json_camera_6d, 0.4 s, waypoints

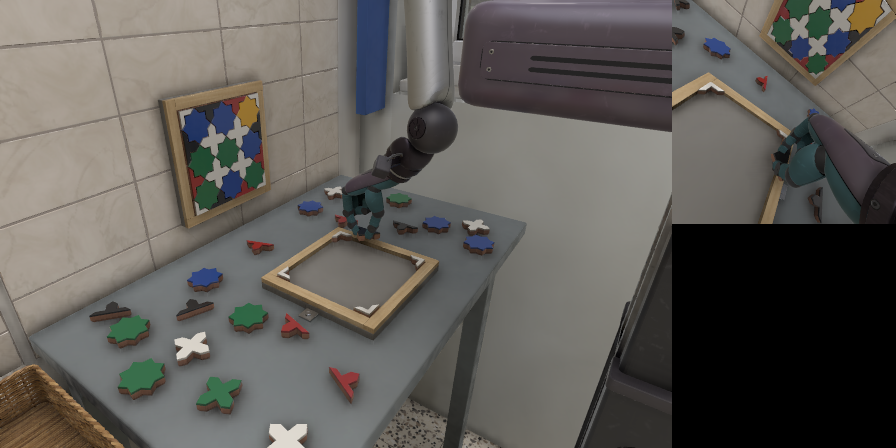R 48 11 826, 0 88 47, -81 -27 53, 5, tips 15 32 124, 16 58 125, 6 45 62, -10 42 56, -22 41 51. Base. Camera 449, -1 -89 -47
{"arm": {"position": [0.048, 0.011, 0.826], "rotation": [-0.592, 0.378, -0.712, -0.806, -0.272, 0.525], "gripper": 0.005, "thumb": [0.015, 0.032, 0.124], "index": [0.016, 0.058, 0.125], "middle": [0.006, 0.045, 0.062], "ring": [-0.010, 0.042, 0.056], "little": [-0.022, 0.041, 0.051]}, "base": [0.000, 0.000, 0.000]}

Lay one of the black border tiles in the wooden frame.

{"arm": {"position": [0.049, 0.024, 0.833], "rotation": [-0.599, 0.375, -0.708, -0.801, -0.274, 0.532], "gripper": 0.000, "thumb": [0.018, 0.047, 0.119], "index": [0.018, 0.044, 0.120], "middle": [0.006, 0.045, 0.062], "ring": [-0.011, 0.042, 0.056], "little": [-0.022, 0.042, 0.051]}, "base": [0.000, 0.000, 0.000]}
